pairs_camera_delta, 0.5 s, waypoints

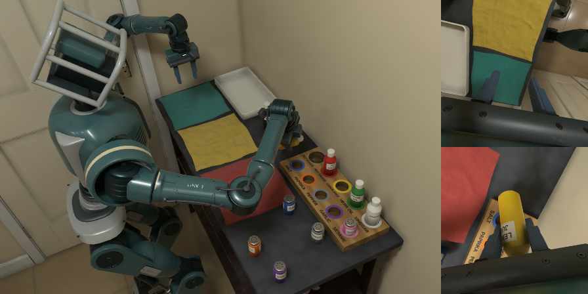R 237 -17 1379, 27 44 86, 36 -87 33, 38. L -123 -255 1504, 12 72 69, -91 35 -20, 50. Base. Camera 1897, -11 -72 -69

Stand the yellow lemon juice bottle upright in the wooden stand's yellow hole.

R: position x=+33 y=+45 z=-59 rotation rx=-14.1 ry=+2.2 rz=-28.3 grip=-6 | L: position x=+0 y=+0 z=+0 | base forward=+0 left=+0 turn_left=+0.0
